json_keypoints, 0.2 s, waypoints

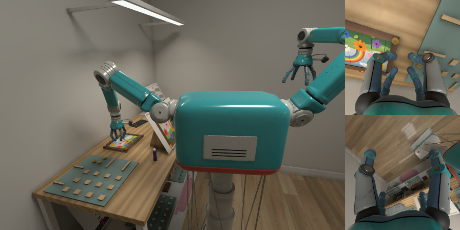R 278 -394 465, 0 0 -100, 0 100 0, 126, tips 0 -73 123, 72 0 123, 0 72 123, -72 0 123. L 241 624 116, -1 0 -100, -63 -78 1, 34, tips 0 24 123, 24 0 123, 0 -24 123, -24 0 123. Base. Camera -747 111 654, 93 15 -35, 14 -99 -4
{"right": {"points": [278.5, -394.7, 584.8, 278.3, -467.5, 464.6, 278.4, -321.4, 464.9], "thumb": [0.0, -72.6, 123.2], "index": [72.4, 0.0, 123.3], "middle": [0.0, 72.4, 123.3], "ring": [-72.4, 0.0, 123.3]}, "left": {"points": [242.4, 623.8, 235.9, 223.9, 603.0, 116.1, 258.1, 645.1, 115.8], "thumb": [0.0, 23.7, 123.1], "index": [23.8, 0.0, 122.9], "middle": [0.0, -24.0, 122.7], "ring": [-24.0, 0.0, 122.7]}, "base": [0.0, 0.0, 0.000]}

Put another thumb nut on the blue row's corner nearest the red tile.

{"right": {"points": [278.9, -394.8, 584.7, 278.6, -467.6, 464.5, 278.7, -321.5, 464.8], "index": [72.3, 0.0, 123.3], "ring": [-72.3, 0.0, 123.3]}, "left": {"points": [224.2, 642.1, 243.8, 214.1, 616.0, 124.0, 231.5, 667.6, 123.7], "thumb": [0.0, 24.3, 123.0], "index": [23.7, 0.0, 122.6], "middle": [0.0, -24.1, 122.6], "ring": [-24.2, 0.0, 122.6]}}
